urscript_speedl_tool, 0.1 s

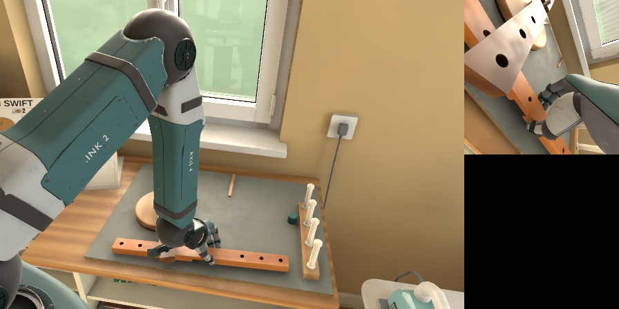R -4 674 568, 39 92 -4, 9 0 100, 30, tips 16 24 124, 24 69 125, 7 69 125. Base. Camera 706, 4 54 84, 100 -7 0

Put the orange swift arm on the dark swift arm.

speedl(in_tool([-0.109, -0.015, -0.013, 0.09, 0.00, 0.20]), a=5)
rq_move(214)
set_thumb([0.000, 0.000, 0.000])
set_index([0.000, 0.000, 0.000])
set_middle([0.000, 0.000, 0.000])
set_base([0.000, 0.000, 0.00])
